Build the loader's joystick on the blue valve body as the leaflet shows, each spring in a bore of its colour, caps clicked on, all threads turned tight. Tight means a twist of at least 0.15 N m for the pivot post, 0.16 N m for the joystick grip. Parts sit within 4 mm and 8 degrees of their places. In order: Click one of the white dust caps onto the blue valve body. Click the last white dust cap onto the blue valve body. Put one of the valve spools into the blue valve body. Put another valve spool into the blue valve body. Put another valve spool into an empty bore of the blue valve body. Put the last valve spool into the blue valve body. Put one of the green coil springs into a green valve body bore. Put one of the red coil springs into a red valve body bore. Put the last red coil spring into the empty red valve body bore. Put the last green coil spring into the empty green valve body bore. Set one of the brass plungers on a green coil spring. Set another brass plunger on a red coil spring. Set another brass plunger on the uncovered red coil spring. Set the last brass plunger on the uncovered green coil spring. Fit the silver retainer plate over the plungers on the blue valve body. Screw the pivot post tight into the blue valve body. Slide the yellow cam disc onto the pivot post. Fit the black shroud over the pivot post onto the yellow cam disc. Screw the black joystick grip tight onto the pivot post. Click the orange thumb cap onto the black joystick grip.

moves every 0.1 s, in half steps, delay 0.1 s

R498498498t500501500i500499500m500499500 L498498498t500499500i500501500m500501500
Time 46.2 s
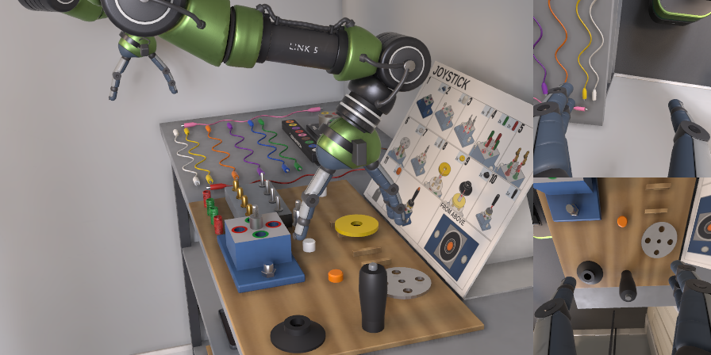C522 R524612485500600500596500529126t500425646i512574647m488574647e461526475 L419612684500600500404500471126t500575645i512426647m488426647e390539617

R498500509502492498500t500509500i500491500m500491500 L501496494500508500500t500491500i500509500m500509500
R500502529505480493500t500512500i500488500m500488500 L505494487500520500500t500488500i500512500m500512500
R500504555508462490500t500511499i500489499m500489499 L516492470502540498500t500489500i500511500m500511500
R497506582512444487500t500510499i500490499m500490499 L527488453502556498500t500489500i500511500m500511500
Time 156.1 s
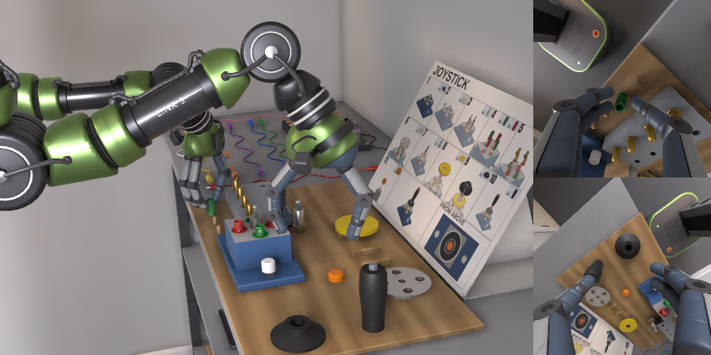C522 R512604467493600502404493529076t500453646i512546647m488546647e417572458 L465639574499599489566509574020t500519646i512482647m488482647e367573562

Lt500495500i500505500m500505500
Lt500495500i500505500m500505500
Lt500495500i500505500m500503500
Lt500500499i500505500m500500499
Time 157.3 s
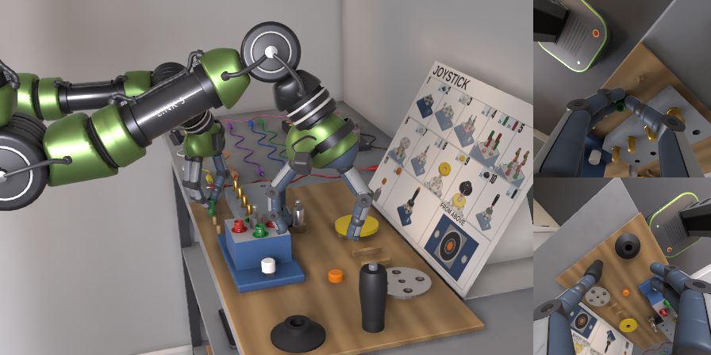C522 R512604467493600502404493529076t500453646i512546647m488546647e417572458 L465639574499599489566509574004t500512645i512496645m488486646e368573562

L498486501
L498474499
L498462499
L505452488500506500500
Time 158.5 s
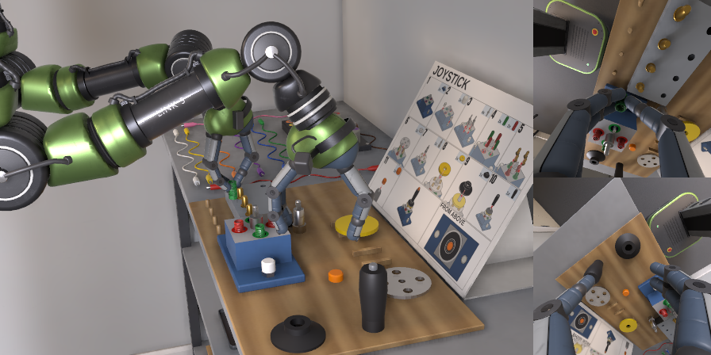C522 R512604467493600502404493529076t500453646i512546647m488546647e417572458 L479621550496599490588508547004t500512645i512496645m488486647e380574562

L553484406499536498500
L540492429499530498500
L526498451499524498500
L513502473498516501500
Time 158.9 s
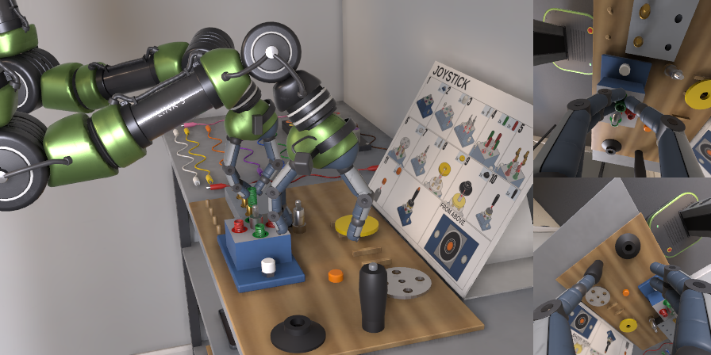C522 R512604467493600502404493529076t500453646i512546647m488546647e417572458 L488618535494599491595508529004t500512645i512496645m488486647e391572558

L507502488
L501500496498504501500
hold
hold
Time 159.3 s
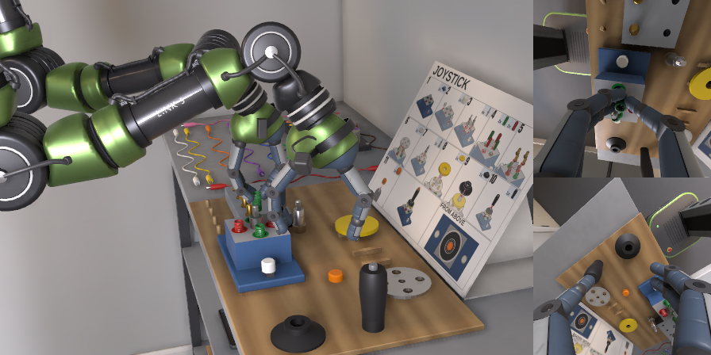C522 R512604467493600502404493529076t500453646i512546647m488546647e417572458 L490619532493599491597509523004t500512645i512496645m488486647e394572557

L498500501
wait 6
L496498499
L491500498501500498500
L487502499
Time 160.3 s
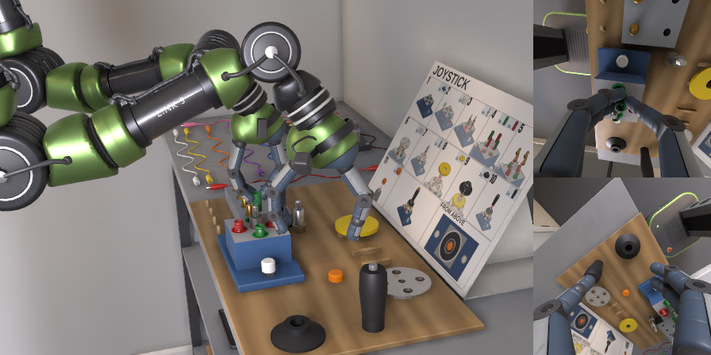C522 R512604467493600502404493529076t500453646i512546647m488546647e417572458 L490619532493599491597509523004t500512645i512496645m488486647e394572557

L485504500
L487504499
L489502499
L492504500
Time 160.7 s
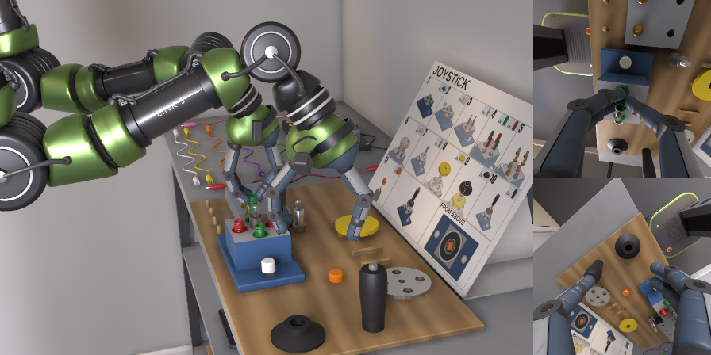C522 R512604467493600502404493529076t500453646i512546647m488546647e417572458 L488619532494599491597508523004t500512645i512496645m488486647e392572558

L496508499
L496510501
L498512501
L498512501499500498500
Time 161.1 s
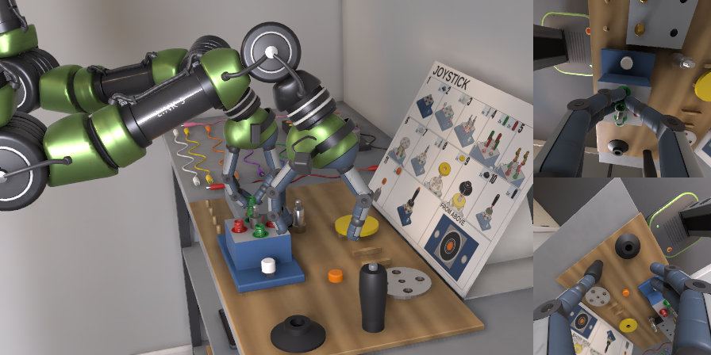C522 R512604467493600502404493529076t500453646i512546647m488546647e417572458 L487621532494599491597508523004t500512645i512496645m488486647e391572558

L498512501
L496512501
L498512501
L498512501
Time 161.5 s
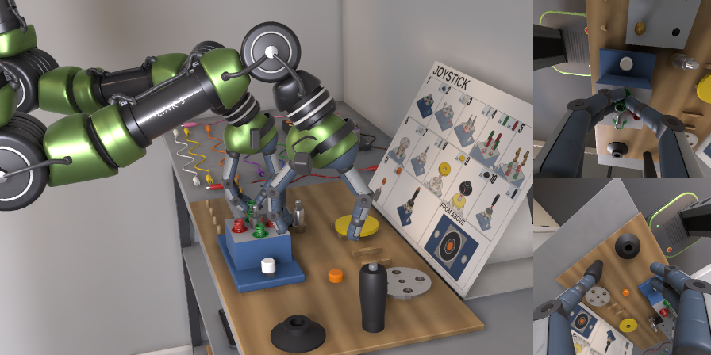C522 R512604467493600502404493529076t500453646i512546647m488546647e417572458 L487623532495599491597507523004t500512645i512496645m488486647e391572558

L498512501
L498512501
L498510501
L498506501
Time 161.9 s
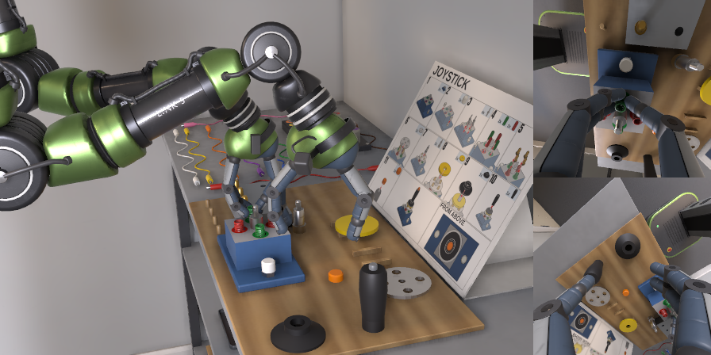C522 R512604467493600502404493529076t500453646i512546647m488546647e417572458 L487625532495599491597507523004t500512645i512496645m488486647e391573558

hold
Lt500496499m500508497
hold
hold
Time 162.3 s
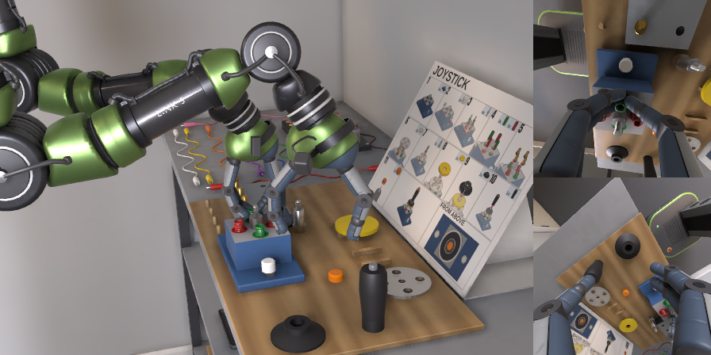C522 R512604467493600502404493529076t500453646i512546647m488546647e417572458 L487626532495599491597507523004t500512645i512496645m488486647e391573558

R502508491 Lt500498499m500504499
R504516478 Lt500500499m500499500
R508530462 Lt500501500i500498500m500498500
R512538453 Lt500503500i500497500m500497500
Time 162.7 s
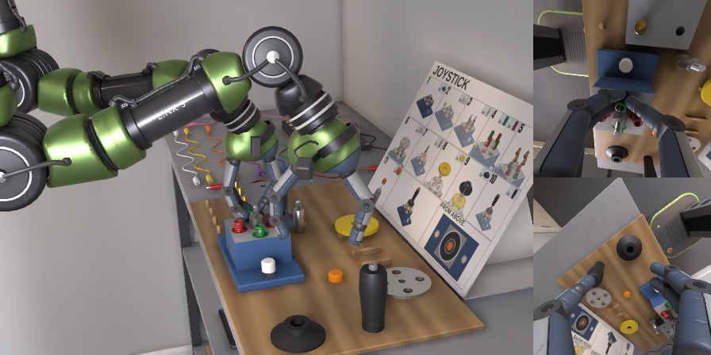C522 R513606465493600502404493529076t500453646i512546647m488546647e417572458 L487626532495599491597507523006t500513645i512496645m488485647e391573558

R514540453 Lt500504500i500495500m500497500
R512536455499498498500 Lt500505500i500490501m500496500
R509526466 L498496501i500490501m500498500
R504518478 L498490501i500492502
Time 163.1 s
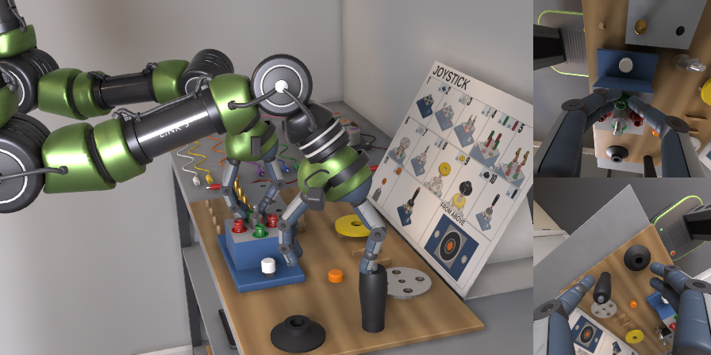C522 R515612457493600502404493528076t500453646i512546647m488546647e417572456 L487626532495599491597507523016t500518645i512489645m488481647e391573558

R501508487 L496482501t500501500i500495501
L497472503500498500500
L498466515502488501500i500498500
L496466532505478503500
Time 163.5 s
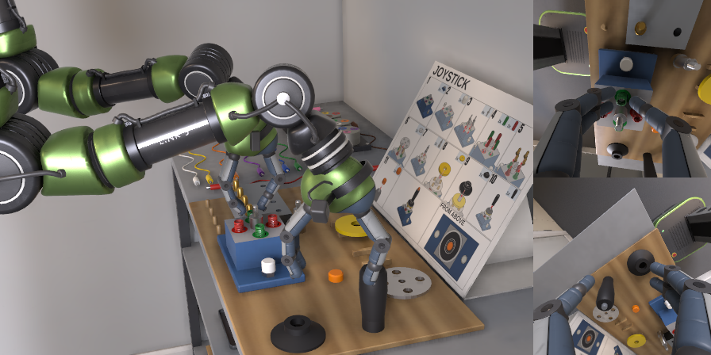C522 R516614455493600502404493528076t500453646i512546647m488546647e417572456 L487623532495599491597507524020t500519645i512482646m488481647e390573558

L496478559507464504500
L496498582508454508500
L495520593508448508500
R499498502 L495536593508448508500
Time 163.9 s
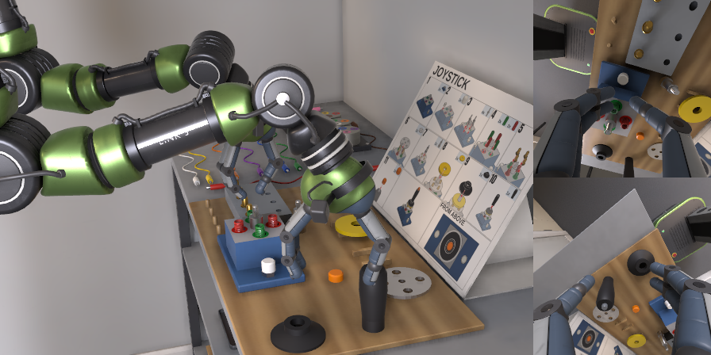C522 R516614455493600502404493528076t500453646i512546647m488546647e417572456 L487620542493600494590509543021t500519645i512482646m488481647e391572559

L494546574508456508500
L496548553506466507500
L497546528
L499542513
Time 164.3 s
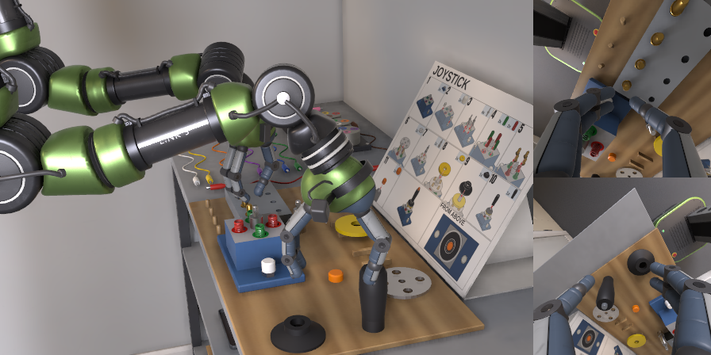C522 R516614455493600502404493528076t500453646i512546647m488546647e417572456 L486628554490599495576511564021t500519645i512482646m488481647e393572560

L499534502
L498528501
L496520501
L498514501
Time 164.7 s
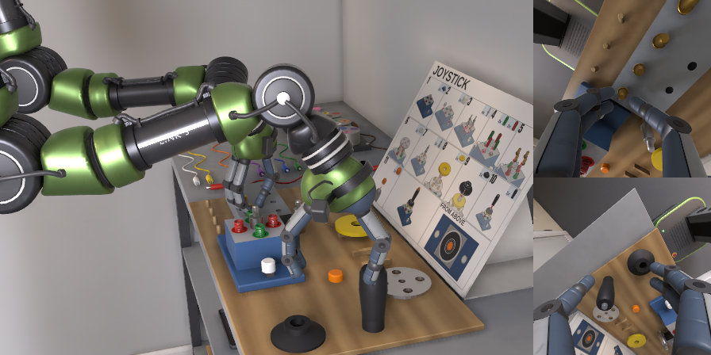C522 R516614455493600502404493528076t500453646i512546647m488546647e417572456 L486634554490599496575511566021t500519645i512482646m488481647e394572560

hold
hold
hold
hold
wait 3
